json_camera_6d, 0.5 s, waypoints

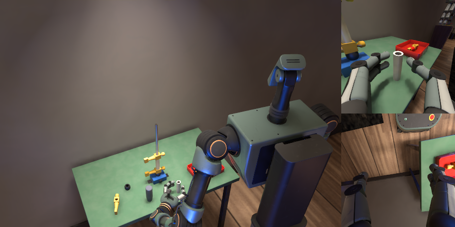R 464 188 1805, 0 78 62, -95 20 -25, 126, tips 0 -75 146, 12 74 147, -12 74 147. L 36 381 1694, 38 -49 78, 92 24 -30, 36, tips 0 27 145, 12 -25 146, -12 -27 146. Base. Camera 1422, 0 -78 -62
{"right": {"position": [0.464, 0.188, 1.805], "rotation": [0.317, 0.589, -0.743, -0.948, 0.197, -0.249], "gripper": 0.126, "thumb": [0.000, -0.075, 0.146], "index": [0.012, 0.074, 0.147], "middle": [-0.012, 0.074, 0.147]}, "left": {"position": [0.036, 0.381, 1.694], "rotation": [0.043, -0.839, -0.543, 0.924, 0.241, -0.298], "gripper": 0.036, "thumb": [0.000, 0.027, 0.145], "index": [0.012, -0.025, 0.146], "middle": [-0.012, -0.027, 0.146]}, "base": [0.000, 0.000, 0.000]}

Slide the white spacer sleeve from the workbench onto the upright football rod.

{"right": {"position": [0.464, 0.188, 1.805], "rotation": [0.317, 0.589, -0.744, -0.948, 0.196, -0.249], "gripper": 0.126, "thumb": [0.000, -0.075, 0.146], "index": [0.012, 0.074, 0.147], "middle": [-0.012, 0.074, 0.147]}, "left": {"position": [0.040, 0.381, 1.707], "rotation": [0.042, -0.839, -0.543, 0.924, 0.240, -0.299], "gripper": 0.020, "thumb": [0.000, 0.019, 0.145], "index": [0.012, -0.017, 0.146], "middle": [-0.012, -0.019, 0.146]}, "base": [0.000, 0.000, 0.000]}
